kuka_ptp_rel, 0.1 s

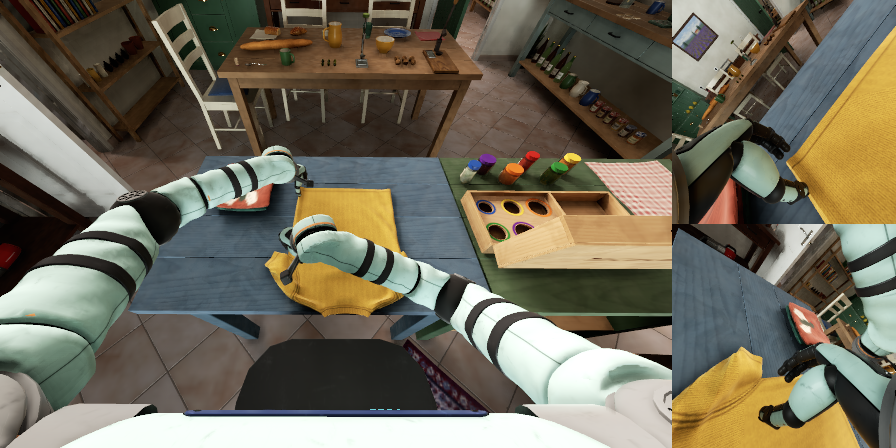R joints 42 7 -54 105 47 -100 65, 389 113 879, 0 0 -100, 76 65 0, 44, tips 13 11 105, 18 68 105, 4 68 105. L joints 68 31 -70 61 61 -56 62, 653 123 840, 0 0 -100, -99 16 0, 42, tips 12 -12 105, 18 -67 106, 3 -67 105. Torso joints 277. Base. Head 0 50. Camera 126 10 1394, 56 -1 -83, 0 -100 1

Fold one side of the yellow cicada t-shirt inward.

R: PTP_REL {A1 0.57, A2 -2.32, A3 -0.58, A4 -2.86, A5 -2.15, A6 0.00, A7 2.11}
R: GRIP(43.9)
L: PTP_REL {A1 0.00, A2 -0.13, A3 -0.02, A4 -0.15, A5 -0.07, A6 0.06, A7 0.00}
L: GRIP(42.6)
